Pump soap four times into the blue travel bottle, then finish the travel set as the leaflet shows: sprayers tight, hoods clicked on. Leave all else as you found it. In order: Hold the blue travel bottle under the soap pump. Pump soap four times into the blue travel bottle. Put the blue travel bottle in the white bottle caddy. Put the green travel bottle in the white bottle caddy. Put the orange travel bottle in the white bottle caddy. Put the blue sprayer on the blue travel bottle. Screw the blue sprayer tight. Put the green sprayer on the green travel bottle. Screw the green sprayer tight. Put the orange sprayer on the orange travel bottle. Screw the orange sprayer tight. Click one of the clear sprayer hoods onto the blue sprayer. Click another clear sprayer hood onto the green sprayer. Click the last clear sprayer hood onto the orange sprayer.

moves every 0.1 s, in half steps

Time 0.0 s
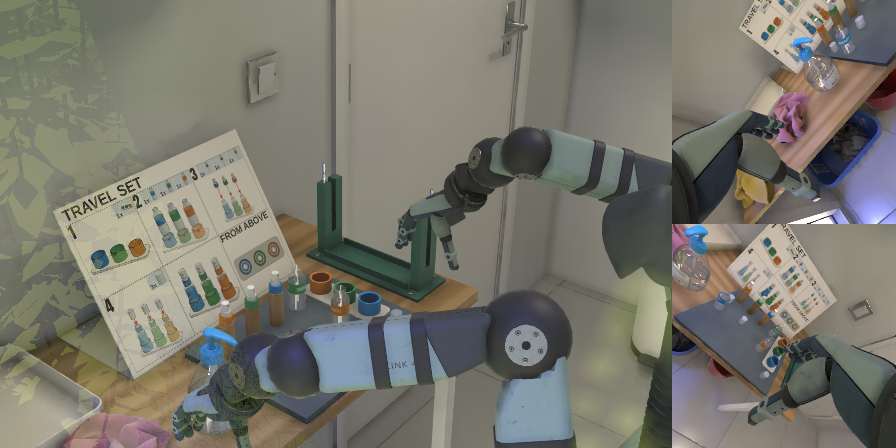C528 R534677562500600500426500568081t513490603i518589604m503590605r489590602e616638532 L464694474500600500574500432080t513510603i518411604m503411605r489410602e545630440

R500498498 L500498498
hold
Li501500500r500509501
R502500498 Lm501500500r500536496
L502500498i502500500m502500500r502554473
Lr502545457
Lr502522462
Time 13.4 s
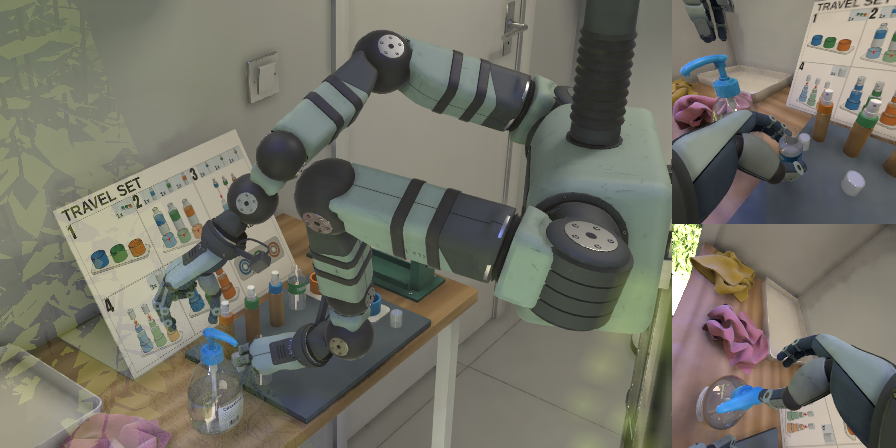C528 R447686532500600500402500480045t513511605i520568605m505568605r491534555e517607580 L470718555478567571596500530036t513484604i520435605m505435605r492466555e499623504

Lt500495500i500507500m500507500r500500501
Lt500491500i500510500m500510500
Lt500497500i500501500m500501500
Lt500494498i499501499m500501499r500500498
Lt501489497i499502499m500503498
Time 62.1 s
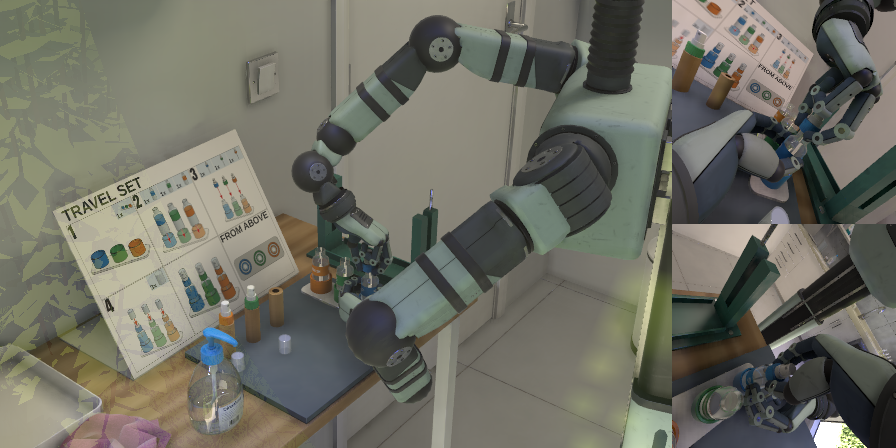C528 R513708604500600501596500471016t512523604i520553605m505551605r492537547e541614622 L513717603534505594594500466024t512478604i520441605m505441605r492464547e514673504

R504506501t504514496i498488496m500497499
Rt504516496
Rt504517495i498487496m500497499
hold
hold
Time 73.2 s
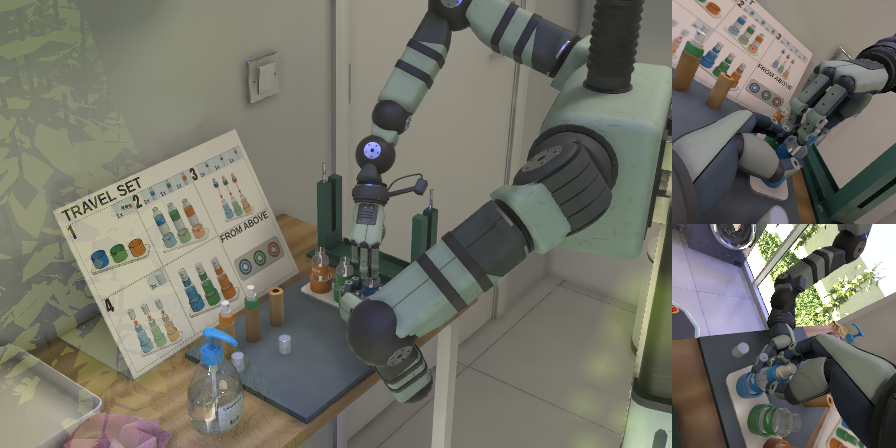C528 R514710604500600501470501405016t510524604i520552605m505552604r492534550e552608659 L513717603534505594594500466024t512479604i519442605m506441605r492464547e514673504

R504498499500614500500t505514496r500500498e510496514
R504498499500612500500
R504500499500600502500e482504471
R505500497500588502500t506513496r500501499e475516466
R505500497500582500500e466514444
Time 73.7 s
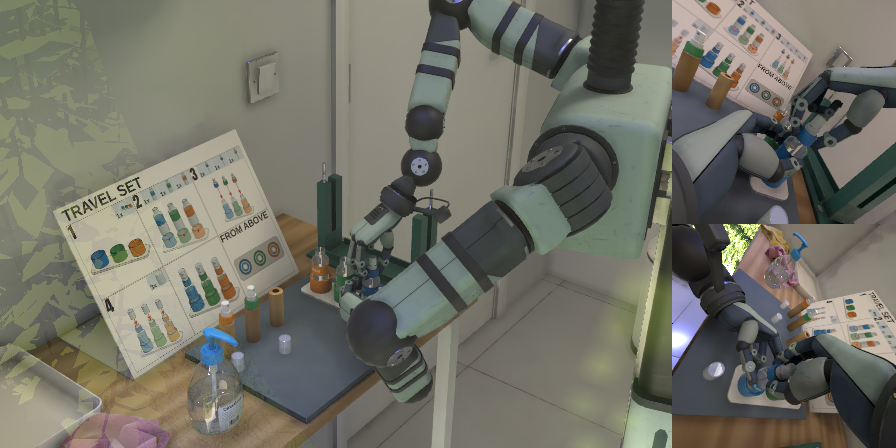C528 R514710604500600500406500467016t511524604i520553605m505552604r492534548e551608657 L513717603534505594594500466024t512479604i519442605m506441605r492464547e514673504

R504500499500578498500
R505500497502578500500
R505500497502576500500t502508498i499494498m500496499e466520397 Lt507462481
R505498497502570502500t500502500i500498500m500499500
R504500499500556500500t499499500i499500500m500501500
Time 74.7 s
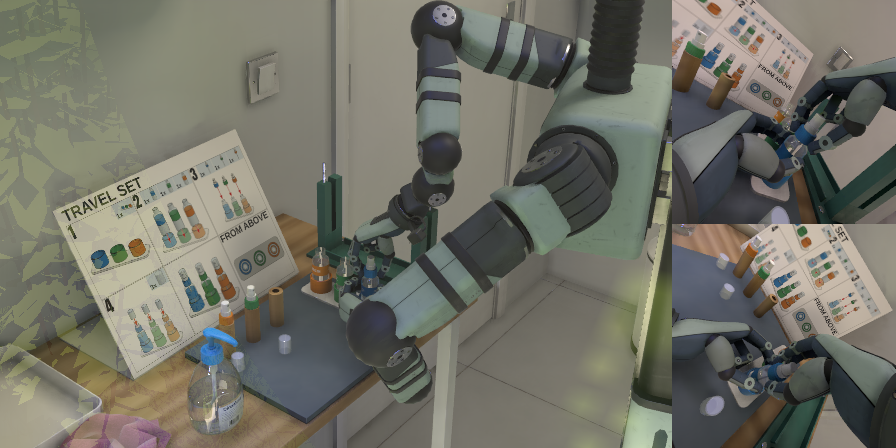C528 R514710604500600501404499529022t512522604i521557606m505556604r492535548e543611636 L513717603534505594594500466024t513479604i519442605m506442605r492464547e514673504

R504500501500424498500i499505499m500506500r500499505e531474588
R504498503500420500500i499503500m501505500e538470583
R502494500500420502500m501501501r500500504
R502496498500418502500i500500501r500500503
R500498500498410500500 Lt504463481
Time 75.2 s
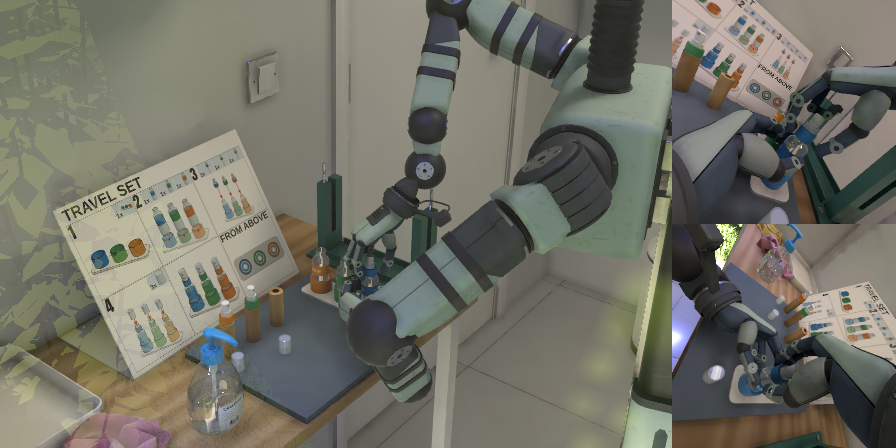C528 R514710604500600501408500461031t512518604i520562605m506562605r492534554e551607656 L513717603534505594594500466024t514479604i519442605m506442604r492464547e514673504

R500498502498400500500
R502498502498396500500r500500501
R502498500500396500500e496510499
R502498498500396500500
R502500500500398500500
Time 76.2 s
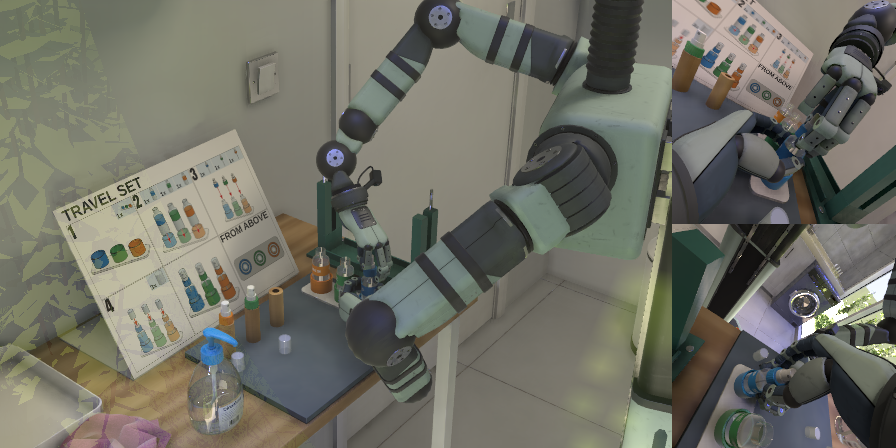C528 R514710604499600500561500421031t512518604i520562606m506561605r492534555e544612641 L513717603534505594594500466024t513479604i519442605m506442604r492464547e514673504

R504500501502404500500
R504500499500424500500
R504498501500446500500
R504500503500470500500
R504498503500488500500
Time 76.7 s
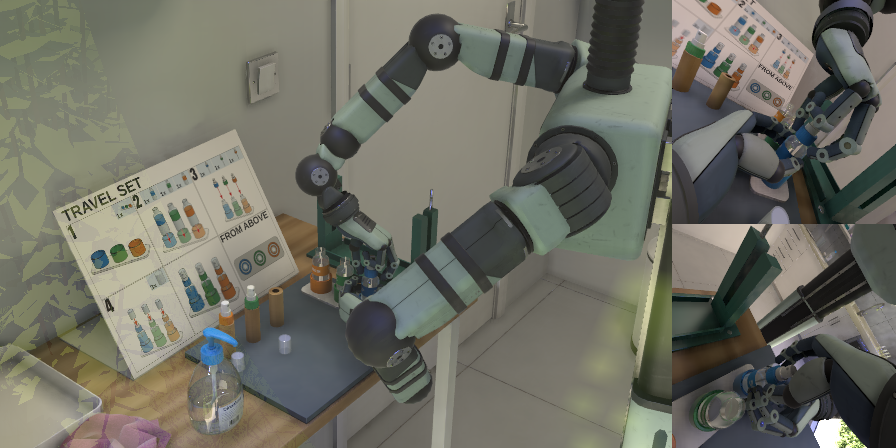C528 R514710604499600500595501470031t512518604i520562606m506561605r492534555e541614623 L513717603534505594594500466024t512479604i521442605m506442604r492464547e514673504

R504500503
hold
hold
hold
R502498498t500501501i500497500m500497500
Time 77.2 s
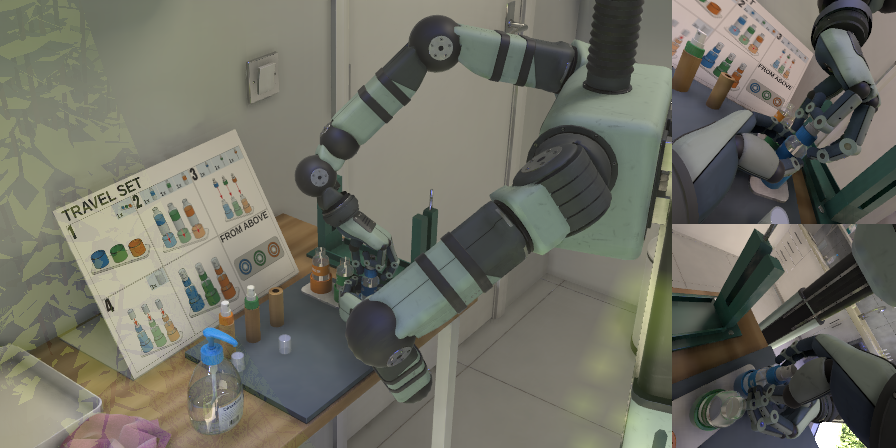C528 R514710604500600500596500471031t512518604i520562606m506561605r492534555e541614623 L513717603534505594594500466024t512479604i521442605m506442604r492464547e514673504

R502496498500504500500t500505501i500493500m500494500
R502496498500506500500t500508500m500491500
R504498501500506500500t500506500i500494500m500494500
R504500501500504500500t500501500i500494500m500494500
R504500501500508500500t501507498i500497499m499498499
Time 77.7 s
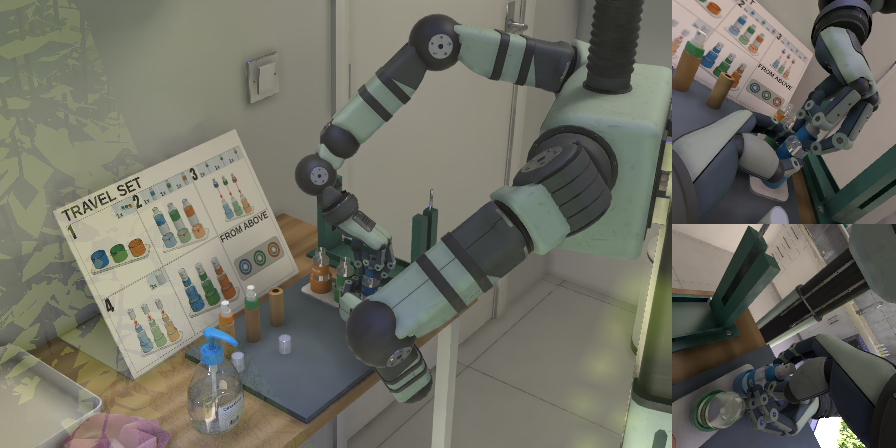C528 R514710604500600500594500467019t512522605i520554606m506553606r492534555e541614624 L513717603534505594594500466024t512479604i521442605m506442604r492464547e514673504

R504498501500520500500t502517495i499493497m499495497r500500498
R504498503500540500500t503526490i498490496m499492495
R502498502500570502500t504526490i498489496m500492496r500500497 Lt506462481
R502498502500598502500t505525490i498487495m500491496
R504496503498612500500r500500498
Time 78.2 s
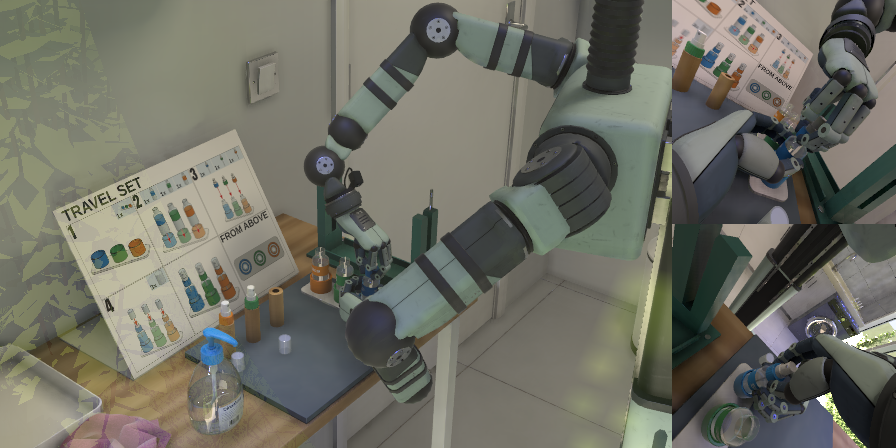C528 R514710604499600501569501427014t510525604i520553605m505551604r492534553e543612637 L513717603534505594594500466024t512479604i521443605m506442604r492464547e514673504

R504496501498614500500r500500498
R504496501498614500500r500500498e539492597
R502496498500616500500
R504496501500616500500r500500498
R504496501500616500500
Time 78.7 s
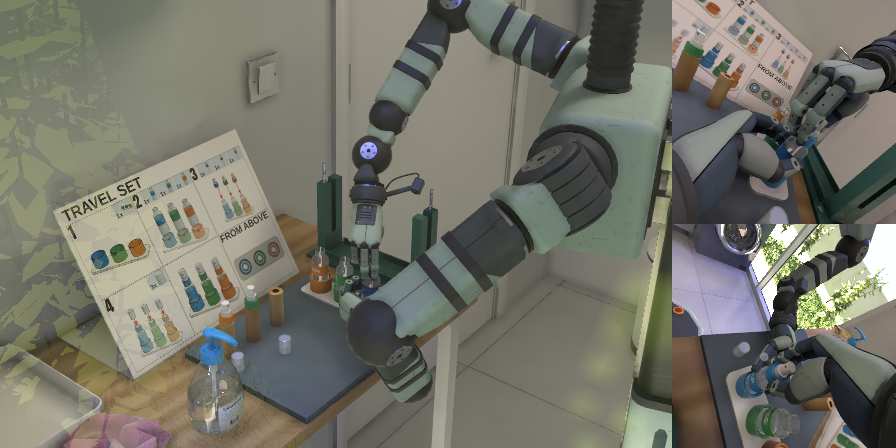C528 R514710604500600501474501403014t510525604i520553605m505551604r492534550e552609659 L513717603534505594594500466024t512479604i521443605m506442604r492464547e514673504

R504496501498616500500
R504498499500612502500t508524491r500501498e499496496
R504498499500596502500
R504496499500578502500 Lt507462481
R504496499500558500500
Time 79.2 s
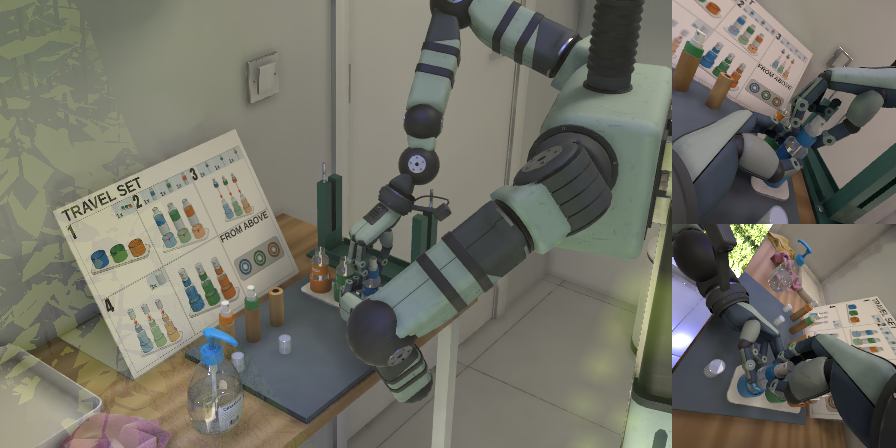C528 R514710605500600500408500460014t511525604i520553605m505551604r492535548e551607657 L513717603534505594594500466024t512479604i521443605m506442604r492464547e514673504

R504498499500544500500i498485495r499501499
R506498499500536500500
R506498499500534500500
R506498499500534500500
R505498497500534500500
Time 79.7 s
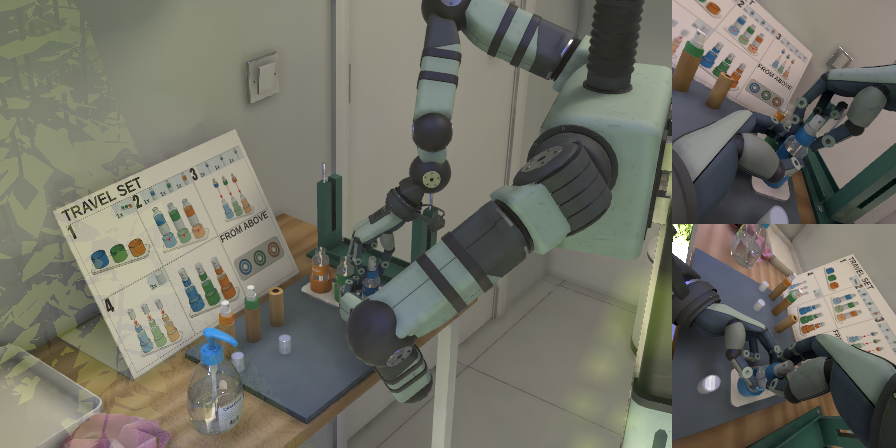C528 R514710605499600500400499494014t512526604i521554606m505551604r491536547e547606646 L513717603534505594594500466024t513479604i521443605m506442604r492464547e514673504

R505498497500534498500
R504498499500534500500
R504498499500536500500
R504498499500536500500
R504498499500534500500e490512460
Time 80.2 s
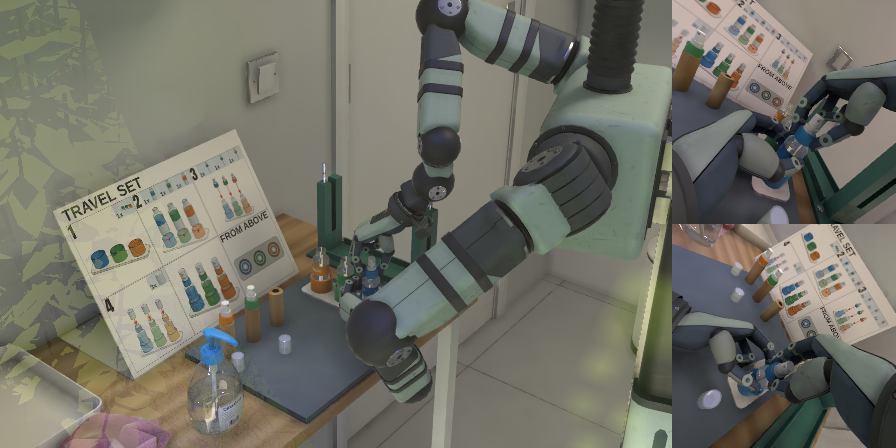C528 R514710605499600500403499524013t509527604i522553605m505551604r491536547e544606633 L513717603534505594594500466024t513479604i521443605m506442604r492464547e514673504

R506498499500534500500t510523491i496484494r500501500
R506500501500536498500
R504500499500534498500
R504498499500524500500
R504498501500492500500t512522491m499490496 L502498500500500500500
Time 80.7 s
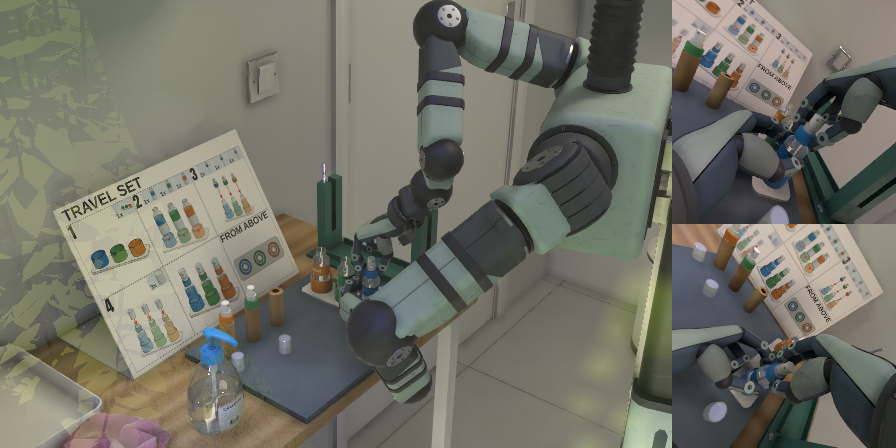C528 R514710604499600500413500549013t508527604i522553605m506551604r491537547e542608625 L513717603534505594594500466024t513479604i521443605m506442605r492464547e514673504

R504500503
Rt513523491
hold
Rt513523490i495483493 L502498500
hold
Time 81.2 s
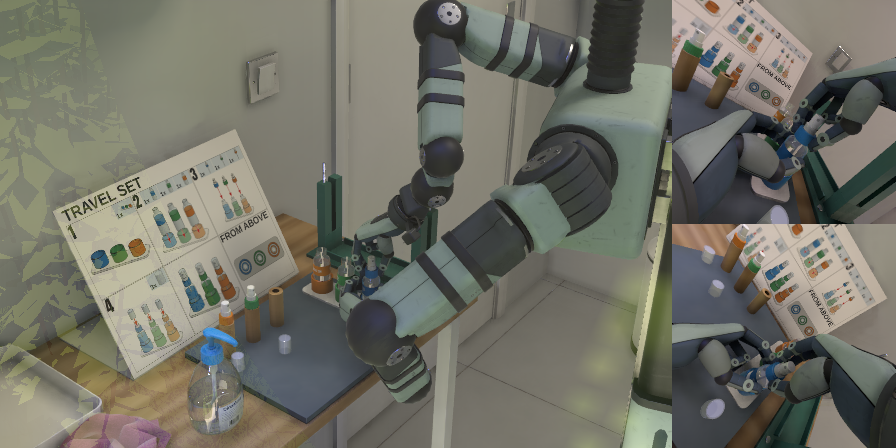C528 R514710605500600500409500543013t509527604i521553605m505551604r491537547e543608627 L513717603535505594594500465024t513479604i521443605m506442605r492464547e514672504

hold
hold
Ri499483493m500493497
hold
hold
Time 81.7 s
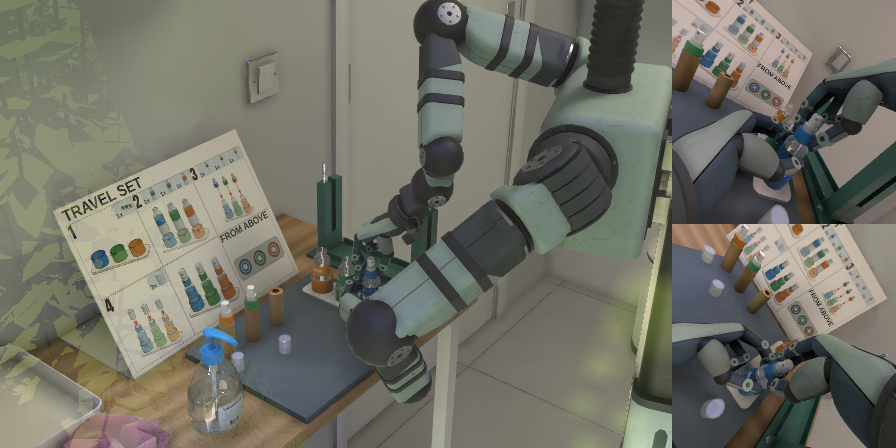C528 R514710605500600500410500543012t511527604i520554605m505549604r491537547e543608627 L513717602535505594594500465024t513479604i521442605m506442605r492464547e514672504

hold
Rt511522491i496481493m500495498
hold
hold
hold
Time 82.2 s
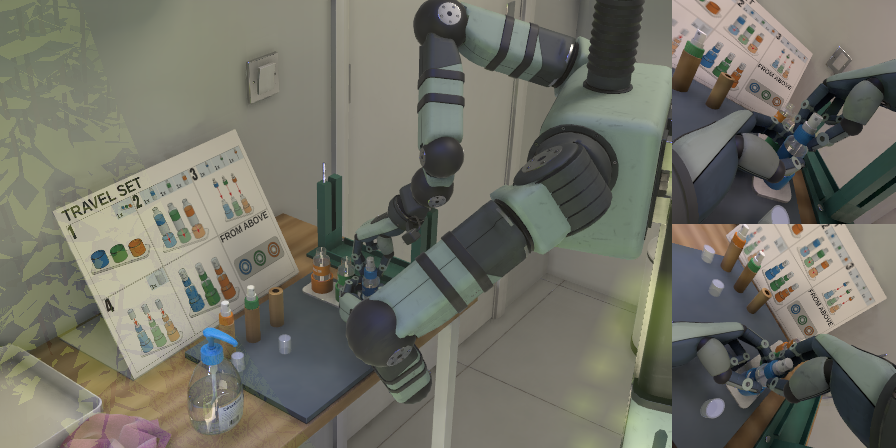C528 R514710605500600500410500543012t513527604i519555606m505548603r491537547e543608627 L513717602535505594594500465024t513479604i521442605m506442605r492464547e514672504

hold
hold
hold
hold
hold
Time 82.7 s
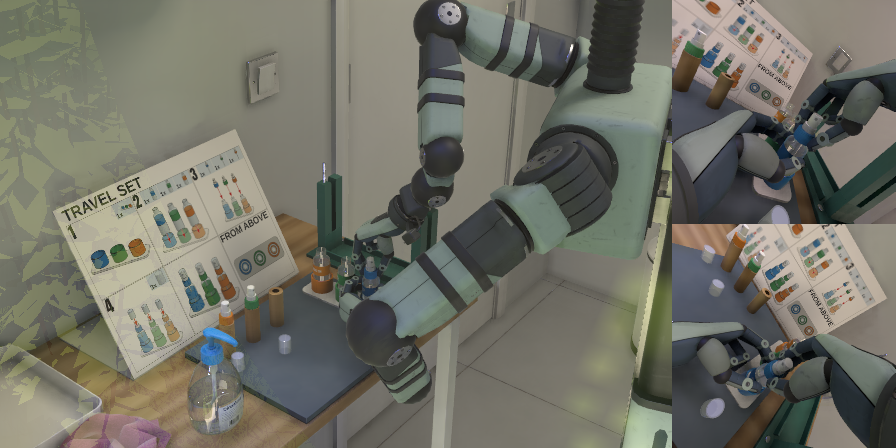C528 R514710605500600500410500543012t513527604i519555606m505548603r491537547e543608627 L513717602535505594594500465024t513479604i521442605m506442605r492464547e514672504

R502498498500488502500t508519493i499483494m500497499 Lt504466485i497515495m499517493
R502498498500474502500t503508498i500493498m500499500 L502498502t502485496i499506499m499507498
R502498500498470500500t500499500i499500500m500501500 L502500500t500501500i501500500m499500500
R502498500498472500500i499501500 Li501499500m500499500
R502498500500478500500 L502498500i500499500
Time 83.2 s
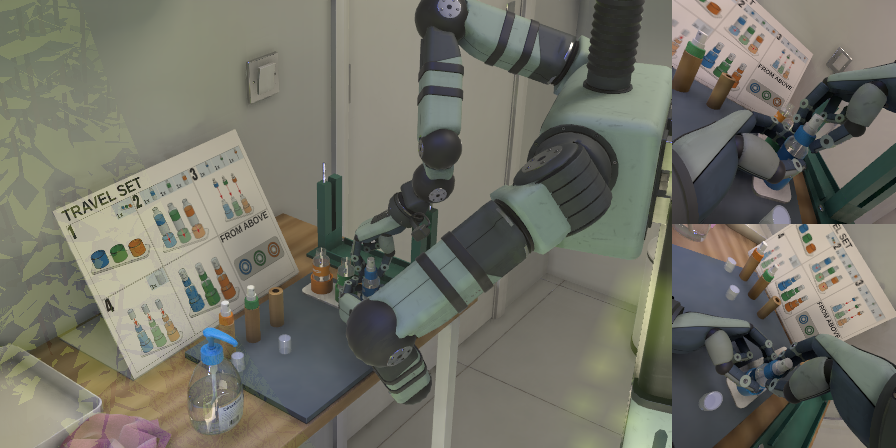C528 R514710605500600499403500525015t513525604i519557606m505549604r491537547e544606634 L513717602534505594594500465028t513482604i521442605m505441605r492464547e514672504

R502498500500486500500t500500499i500501500m500501500 L502498498t500499500i500499500m501499500
R502496500500494500500t500498500i499502500m500503500 Lt500501500i500497500m500498500
R504490501t500493500i499505499m500509500r500499502 L502500498t500505500i500494500m500494500r500501502
R504476501t500491500i500508499m500513501r500498505 L501498496t500508499i499493500m500493500r500501504
R500462500500498500500t500492500i501506499r501498505 L500498490t500505500i499496500m500495500r500501504
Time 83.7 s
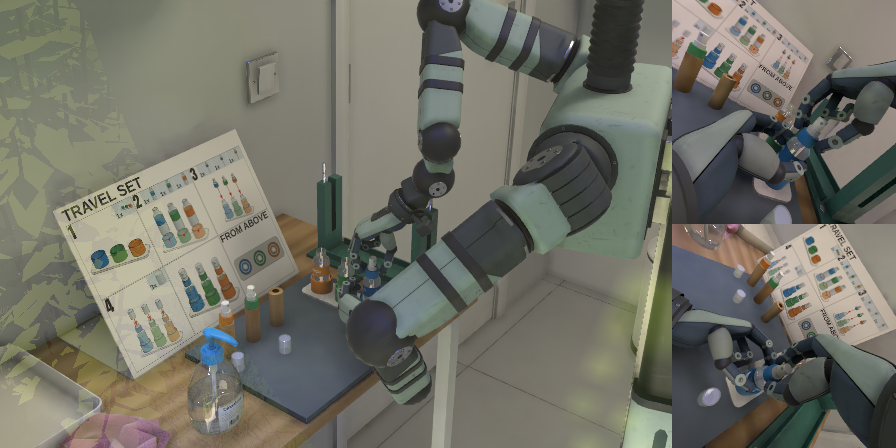C528 R514708605500600500402500519027t513520604i518562605m505557604r491535549e545604636 L513717601534505594594500466038t513486604i521436605m506435605r492465549e514672503

R485450494500492500500i501502500m500506501r501498505 L495496481t500502500r500501505
R466446487500484500500t500498501r500499504 L488496474500502500500t499499500m499501500r500501504
R435458476500474500500i501498501r500500503 L472492473500508500500r500501504
R410474466500468500500i501499500r500500502 L454490483500518500500
R395486461500464500500 L439488513500528500500
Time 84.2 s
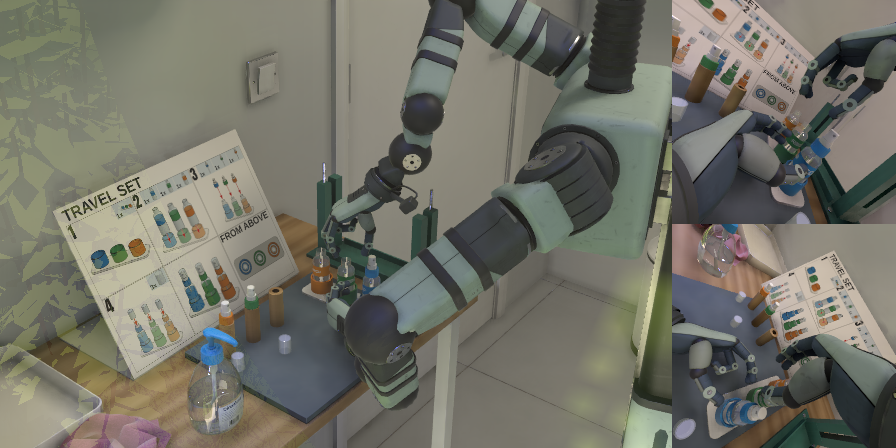C528 R502697600500600500400500502035t513515605i520563606m505562605r492534555e548599640 L507715596540505592592500460040t512488604i520434605m505434605r492467555e513667500

R393492459500462502500 L433492538500532500500
R393496459500460502500e476544484 L451500541500526500500
R397500460498460502500m500501500 L475508529498518500500
R401504460498462502500 L494510513
R409510461500466502500 L499504506500504502500
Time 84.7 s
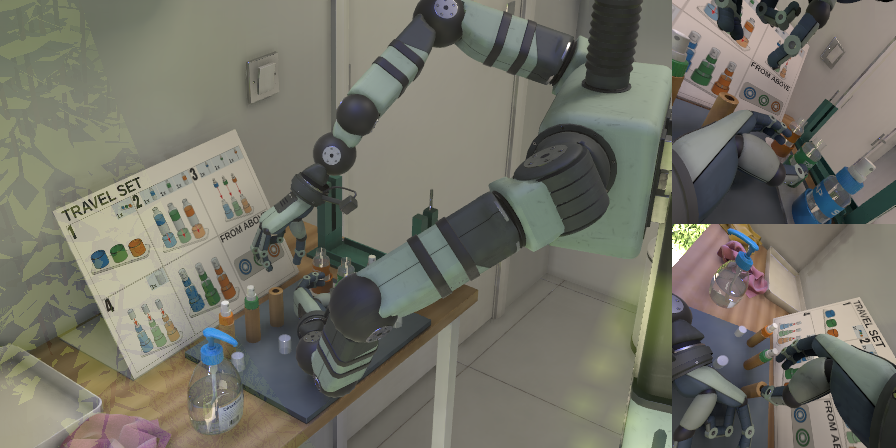C528 R473697589500600499405500468035t513515605i520563605m505563605r492534555e543609634 L497716603557505582582499443040t512487604i520434605m505435605r492467555e509666509

R432514471500474502500
R458516481500482502500
R483510493
R496504499500498500500
R502500502
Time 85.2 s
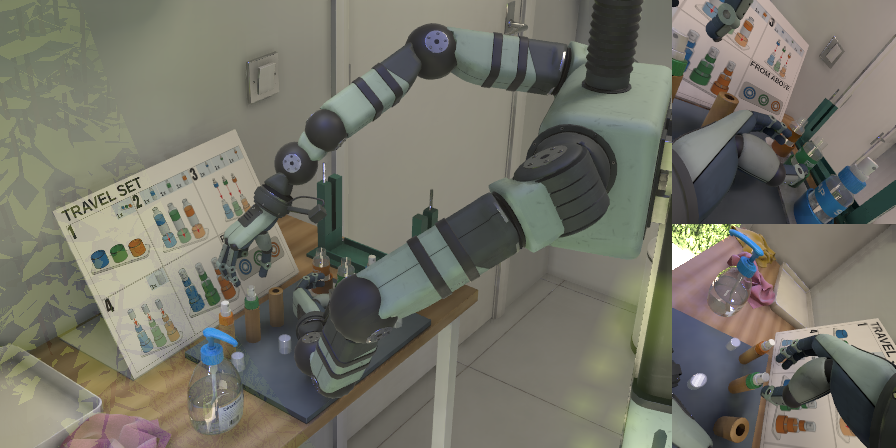C528 R462700585500600500411500455036t513515605i520563605m505563605r492534555e540619627 L496716603558505581581500442040t512487604i520434605m505435605r492467555e509667510

hold
hold
hold
hold
R504510499500498502500 L509498507500496500500
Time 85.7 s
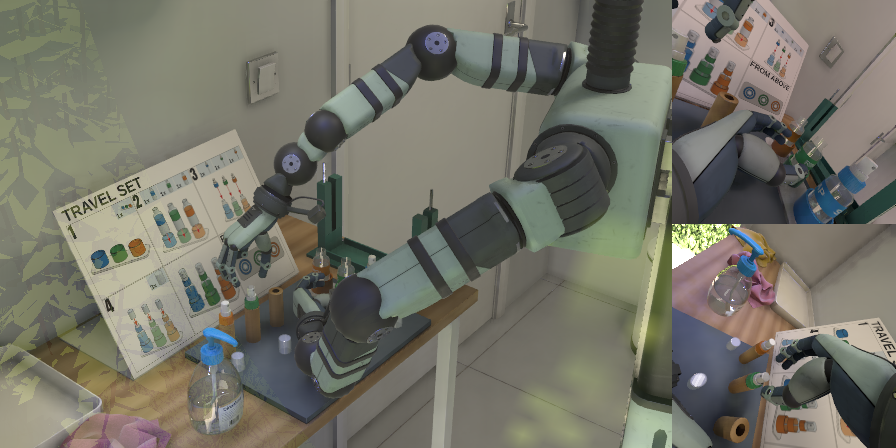C528 R462700585500600500411500455036t513515605i520563605m505563605r492534555e540619627 L496716603558505581581500442040t512487604i520434605m505435605r492467555e509667510

R504524499 L518500517500494500500
R504538499500498500500 L524500528500494500500
R504542501t500502500i500498500m500499500 L523500534500496500500
R504542501t500505499 L521500532
R504532501t501516497i499493499m500494499r500500498 L518500525
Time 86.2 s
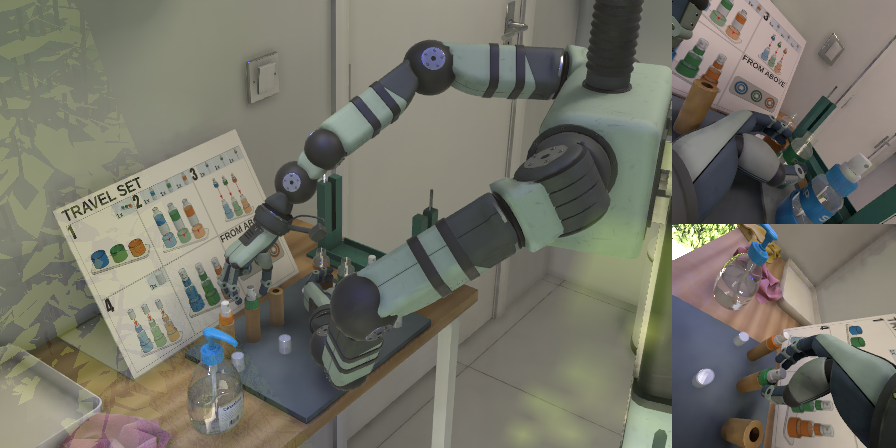C528 R462710584500600500411500454033t513517605i520562605m505563605r492534555e539626625 L501717609555505584584500445040t512487604i520434605m505435605r492467555e509668513

R504518503t500503500i500498500m500498500r500500501 L514500514
R504508501t500502500i500496500m500496500r500500501 L509498507
Rt500495501i500497501m500497501 L504498503
Ri500496500
Ri500495500m500496500
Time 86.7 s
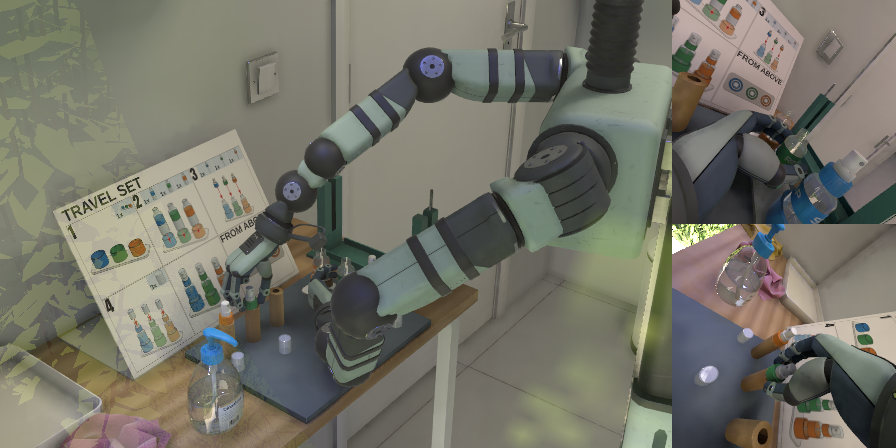C528 R462712584500600500411500454024t513521604i520556605m505557605r492534556e539628625 L502717611555505584584500445040t512487604i520434605m505435605r492467555e509669514

Rt500499500i500496500m500495500 Lt500498500i500502500m500501500
Rt501515496i499494498m500494497r500500499 Lt500495500i500505500m500505500
Rt500502500i500499500m500499500 Lt500492500i500508500m500508500
Rt500503500i500497500m500499500 Lt500489500i500510500m500510500
Rt501517495i498489497m500491497r500500499 Lt501491499i499504499m500504499r500500499
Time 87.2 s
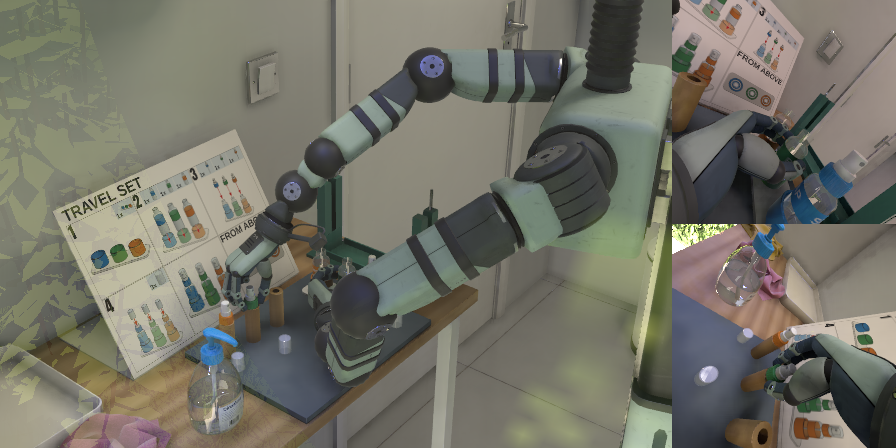C528 R462712584500600500411500454020t513522604i520553606m505554605r492534555e539628625 L502717611555505584584500445028t512481604i520441605m505441605r492467555e509669514

Rt504532486i497482492m499484492r500500497 Lt502479494i498509497m500509496r500500498
Rt505537481i497480491m499482491 Lt504465485i497516495m499515493r500500497
Rt505537480i497479490m499482491 Lt504463483i498518494m499517492
Rt505536481r500500498 Lt505463482i498521493m499520492r500500498
Rt505533484i493481492m499484492r500500498 Lr500500498
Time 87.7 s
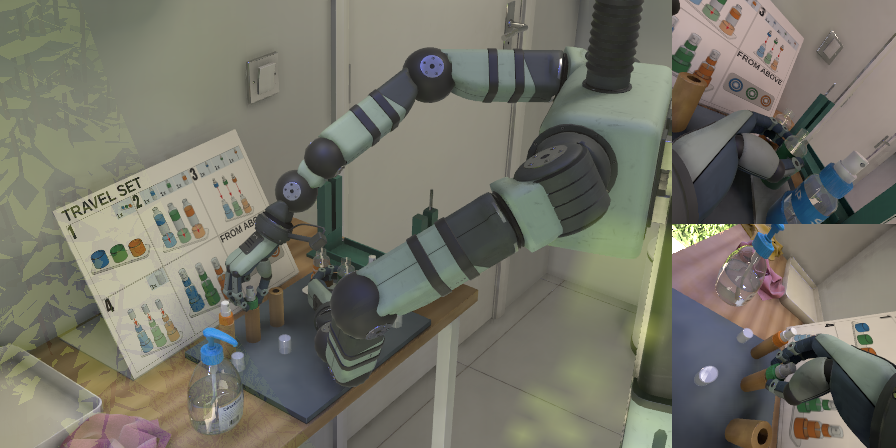C528 R462712584500600500411500454014t512525604i522551605m507551604r492534552e539628625 L502717611555505584584500445024t513478604i520442605m504441605r492467552e509669514

Rt504528488i496484494m498487494r500500498 Lt504463482r500500498
Rt503521492i497488496m499491496r500500498 Lr500500498
Rt502515496i497491497m500494498r500500498
Rt502511498i497493498m500496499r500501498 Lr500500498
Rt501508498i498494498m500497499
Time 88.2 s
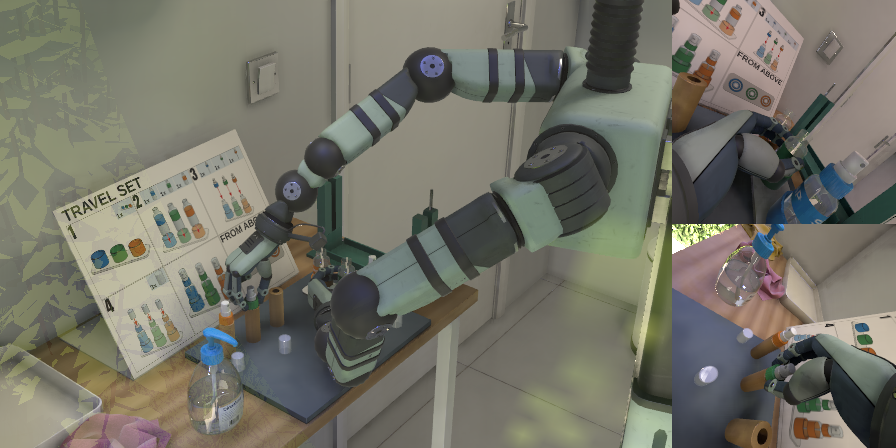C528 R462712584500600500411500454016t513523604i520552605m505550605r492534549e539628625 L502717611555505584584500445024t512479604i520442605m503442605r492466550e509669514

Rt501506499i499495499m500499500
Rt500505499i499496499r500501500 Lr500499499
R504496501t501508498i499494498
R504478501t501514496i498492497m500496499
R502458502t501515495m500495498
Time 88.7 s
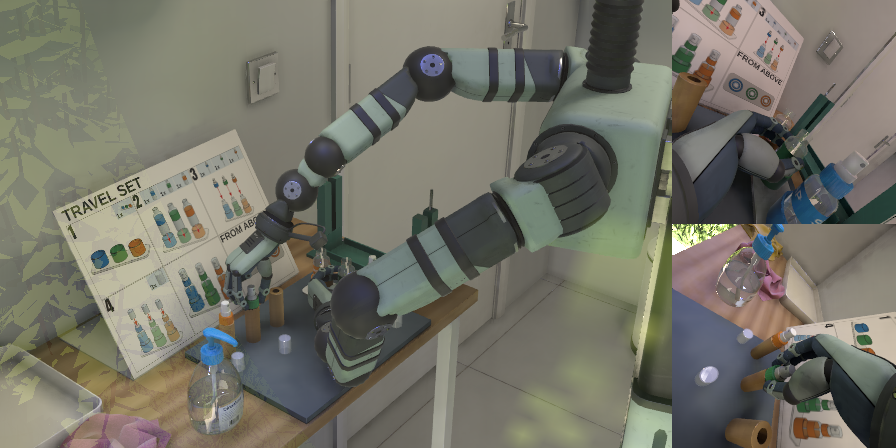C528 R462711584500600500411500454017t514522605i520551605m505551605r492535548e539627625 L502717611555505584584500445024t512479604i520442605m503442605r492466548e509669514

R502438502t501517495i498491497m500494497r500501499 Lr499499499
R506430503500498500500i498490497
R509430506500486500500
R515438510500470500500
R527454520500452500500
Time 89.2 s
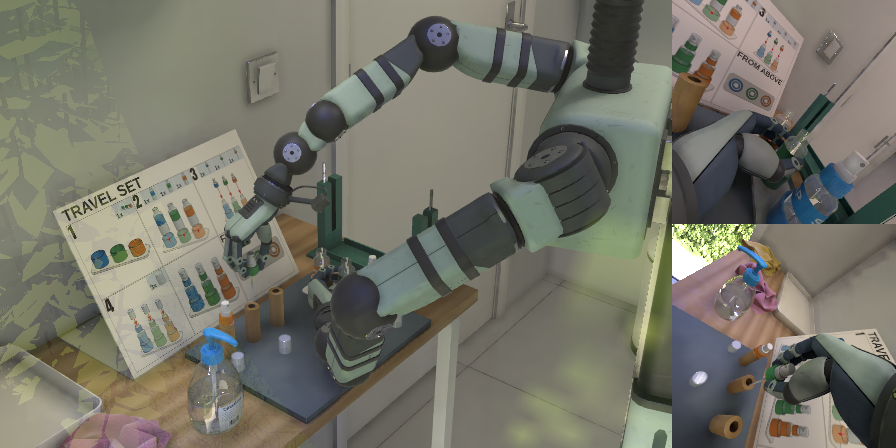C528 R463695585500600500416500445016t514523604i520552606m505551605r492536547e541615629 L502717611555505584584500445024t512479604i520442605m503442605r491465547e509669514

R538468528500436500500
R545478533500428500500
R547484534500426500500
R547488534500426500500 Lt503462481r500499500
R547488536500426500500
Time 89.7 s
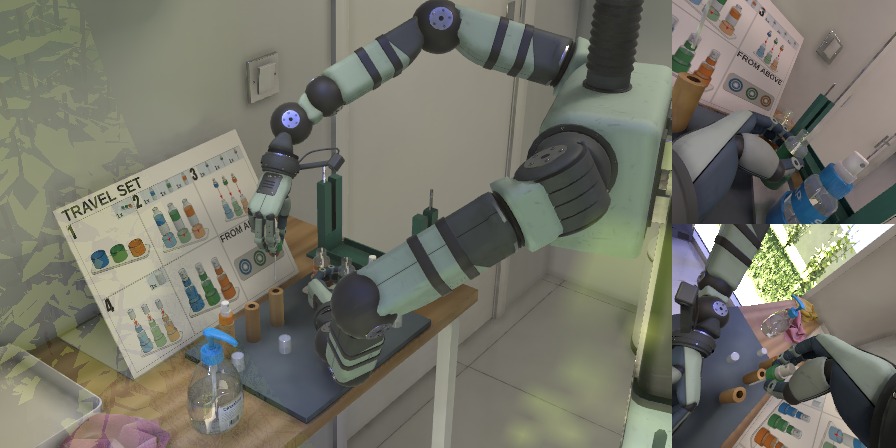C528 R474689593500600500464500407016t514523604i519552606m505551605r492536547e543612638 L502717611555505584584500445024t512479604i520442605m503442605r491464547e509669514

R549490536500426500500
R549492536500428500500
R549494536500428500500
R549494536500428498500
R549496534500428498500
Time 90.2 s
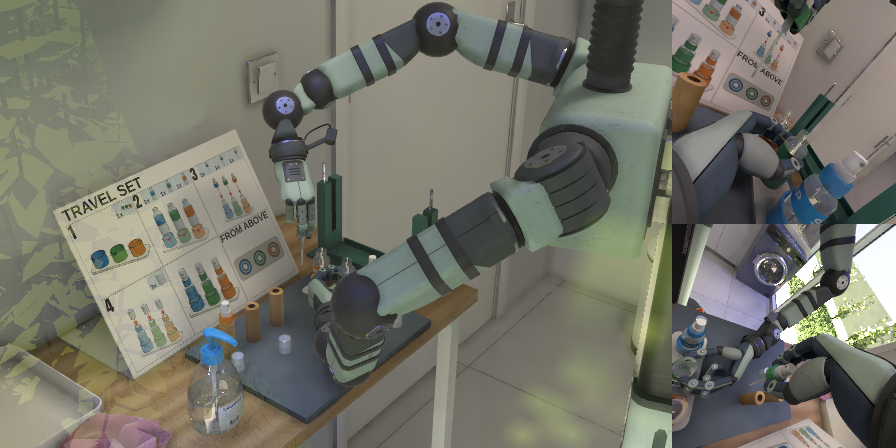C528 R486687602499600500528500404016t514523604i519552606m505551605r492536547e542614639 L502717611555505584584500445024t512479604i519442605m503442605r491464547e509669514

R549496534500426498500
R549498534500426500500
R547500534500428500500e497500483
R547502534500430500500
R546504531500434498500t500516495i499490496
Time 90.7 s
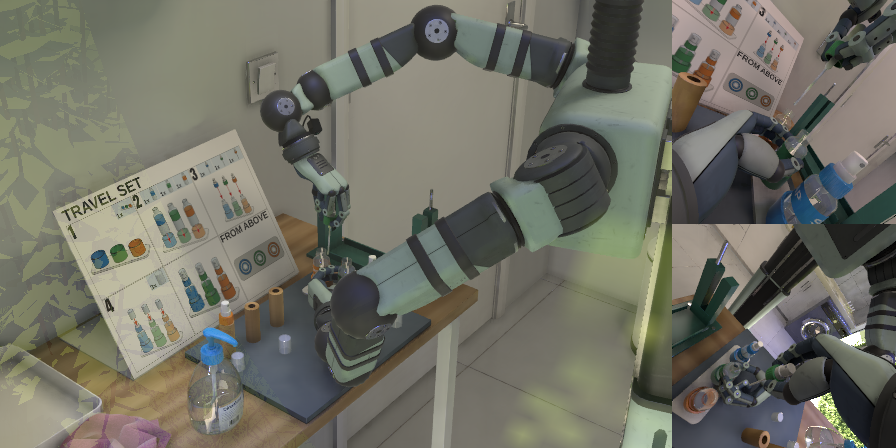C528 R497687610499600500581500441016t514523604i519552606m505551605r492536547e542613636 L502717611555505584584500445024t511479604i519442605m503442605r491464547e509669514

R535508524502448498500
R522510516502466500500
R513506508500482500500
R508502503500492500500
R504502503
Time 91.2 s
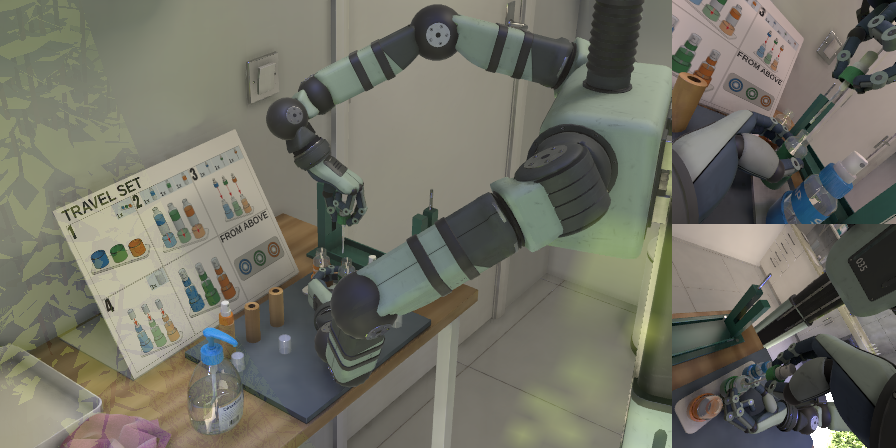C528 R502689614500600500594500467016t512523604i520551605m505551605r492536547e542612632 L502717611555505584584500445024t511479604i519442605m503442605r491464547e509669514

hold
R504500503500500500500
hold
R504498501
R508500499
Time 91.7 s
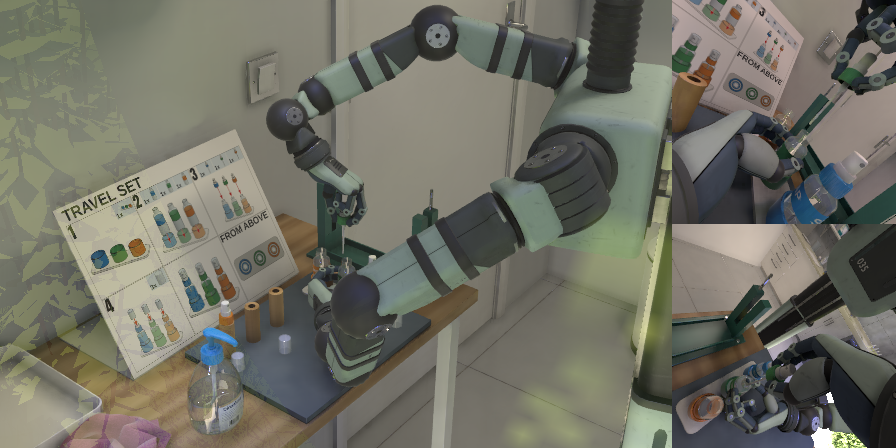C528 R502689614500600500594500467016t512523604i520551605m505551605r492536547e542613632 L502717611555505584584500445024t511479604i519442605m503442605r491464547e509669514

R513504496
R510512498
R506522499
R502536500
R500548500
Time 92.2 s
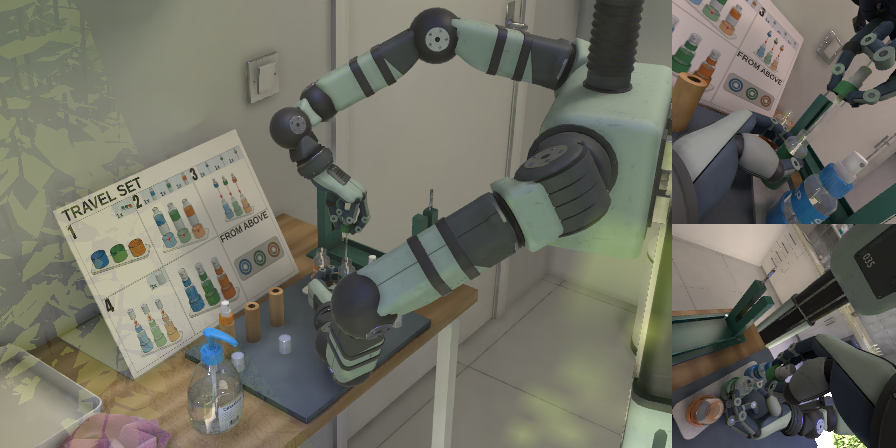C528 R503694613500600500594500467016t512523604i520551605m505551605r492536547e541614631 L502717611555505584584500445024t511479604i519442605m503442605r491464547e509669514

R500554500
R502552500t503516495
R502540500
R502526498
R504514501
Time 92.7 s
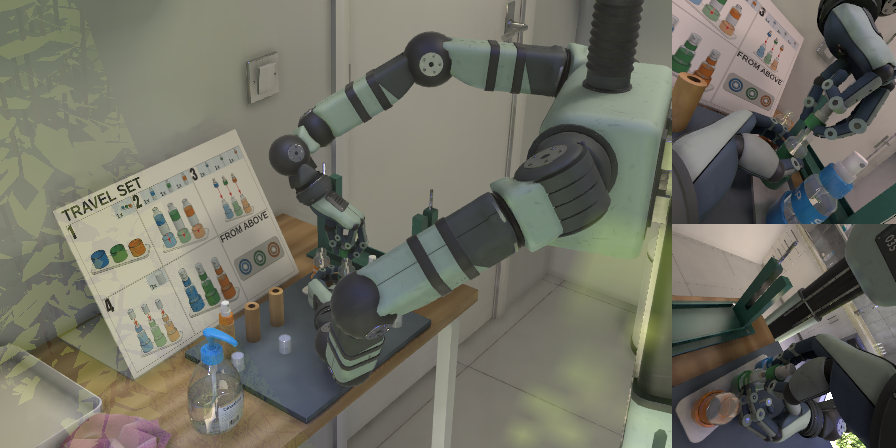C528 R503706613500600500594500467016t513523604i521552605m505551605r492536547e539623629 L502717611555505584584500445024t511479604i519442605m503442605r491464547e509669514

R504506501
hold
hold
hold
R506500499
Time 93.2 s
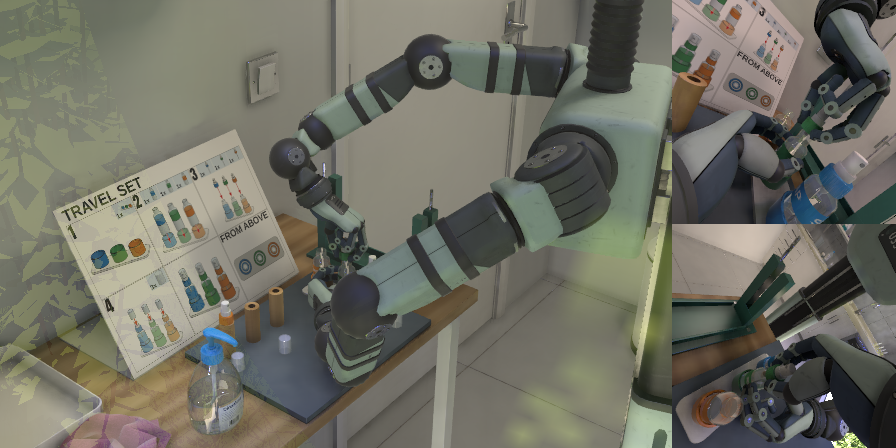C528 R503707613500600500594500467016t514523604i521552605m505551605r492536547e539624629 L502717611555505584584500445024t511479604i519442605m503442605r491464547e509669514

R509502497
R506504499
R504504501
R504506501
R504506501
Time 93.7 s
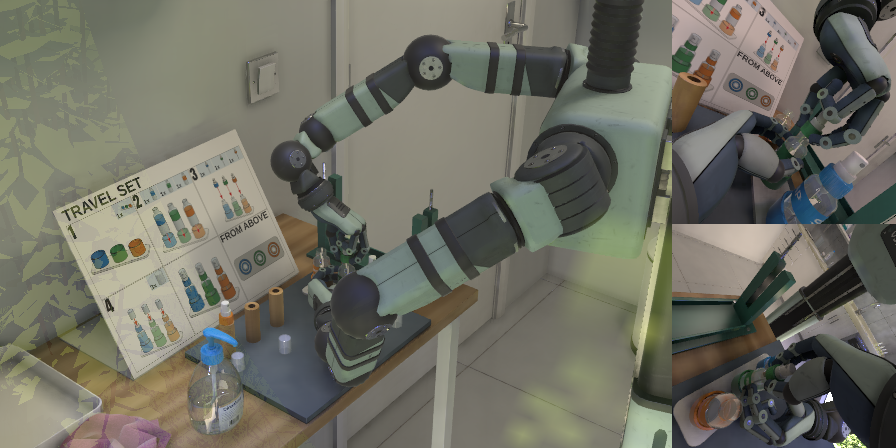C528 R503708612500600500594500467016t514523604i521552605m505551605r492536547e539624629 L502717611555505584584500445024t511479604i519442605m503442605r491464547e509669514

R504506501
hold
hold
hold
R504504501
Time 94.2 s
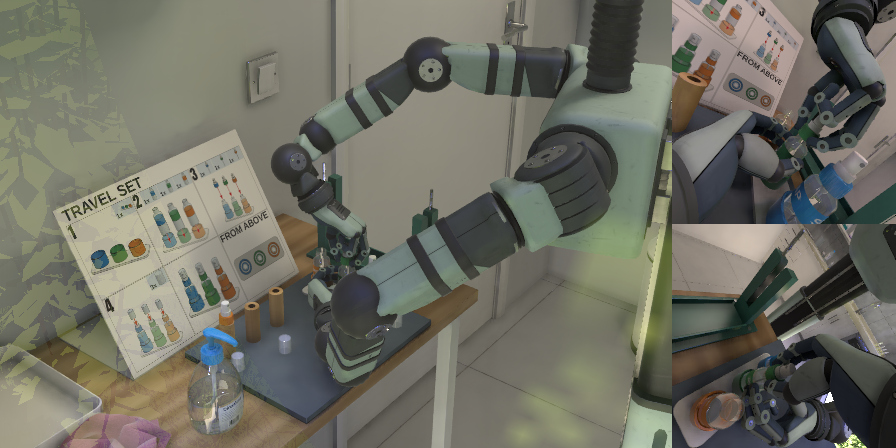C528 R503709612500600500594500467016t514523604i521552605m505551605r492536547e539625628 L502717611555505584584500445024t511479604i519442605m503442605r491464547e509669514

R502508500500504500500t501515496m500495499
R502506500498522500500
R504502501498546500500
R504502503500578500500
R504502503500600500500
